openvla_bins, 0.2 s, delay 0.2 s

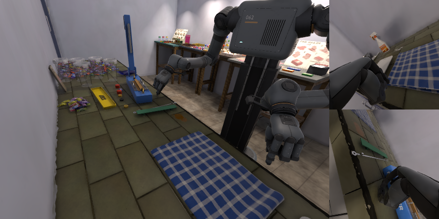R -40 -110 929, -39 78 49, -46 29 -84, 6, tips 16 31 123, 25 62 124, 6 45 64, -13 42 57. L 303 144 422, -14 97 19, 29 -14 95, 0, tips 24 -44 81, 24 -47 124, 6 -44 75, -13 -41 67. Base. Camera 395, 4 -86 -50

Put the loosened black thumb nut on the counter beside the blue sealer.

128 128 128 128 128 128 18 127 123 129 129 133 129 128 127 128 128 128 128 128 128 128 128 128 128 0 128 128 128 128 128 128 128 128 128 128 128 128 128 128 128
